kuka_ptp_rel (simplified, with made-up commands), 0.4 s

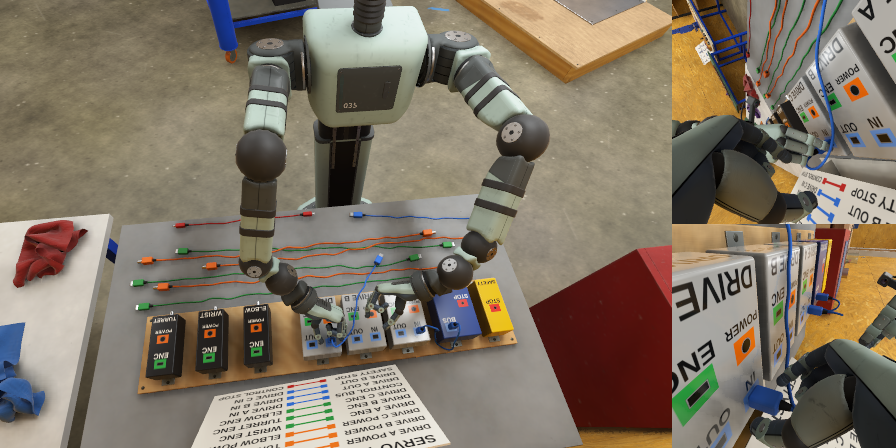R joints 103 4 -10 78 -50 13 -102, 621 -136 915, 68 1 -73, 0 100 2, 23, tips 12 15 104, 13 64 105, 6 38 59, -8 34 52. L joints 101 11 33 69 -26 -27 -148, 607 -33 990, 66 -50 -57, 67 73 14, 21, tips 12 -16 104, 13 -62 105, 6 -37 62, -8 -34 55. Torso joints 816. Base. Camera 791 -182 1778, -48 10 -87, 13 99 4

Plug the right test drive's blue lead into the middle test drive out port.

R: PTP_REL {A1 0.75, A2 -0.12, A3 -0.19, A4 1.31, A5 -0.22, A6 0.37, A7 -0.44}
R: GRIP(20.0)
R: SET_thumb({thumb_x -0.1, thumb_y 1.3, thumb_z 0.1})
R: SET_middle({middle_x 0.0, middle_y -0.4, middle_z 1.0})
R: SET_ring({ring_x 0.0, ring_y -0.1, ring_z 0.9})
L: PTP_REL {A1 0.09, A2 0.16, A3 -0.02, A4 -0.12, A5 -0.07, A6 -0.28, A7 0.05}
L: GRIP(20.5)
